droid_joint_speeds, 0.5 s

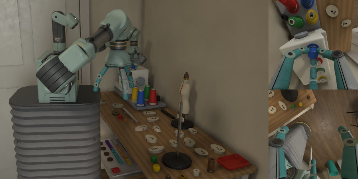R joints 170 74 -129 115 -126 160 -73, 278 -419 398, 0 0 -100, -71 -71 0, 142, tips 0 -82 147, 71 41 147, -71 41 147. L joints 107 66 -91 56 -142 135 150, 470 612 264, -1 0 -100, -87 -50 1, 23, tips 0 18 146, 17 -10 146, -18 -10 146. Torso joints 310. Base. Camera 206 -1383 696, 13 95 -29, 99 -13 3

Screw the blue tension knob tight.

[0.00, 0.00, 0.00, 0.00, 0.00, 0.00, 0.00, 0.00, 0.000, 0.000, 0.000, 0.000, 0.000, 0.000, 0.000, 0.000, 0.000, 0.15, -0.02, -0.29, 0.00, 0.22, -0.14, -1.92, 0.95, 0.000, -0.002, 0.001, 0.000, 0.000, 0.000, 0.003, 0.001, 0.001, 0.000, 0.000, 0.000, 0.000]
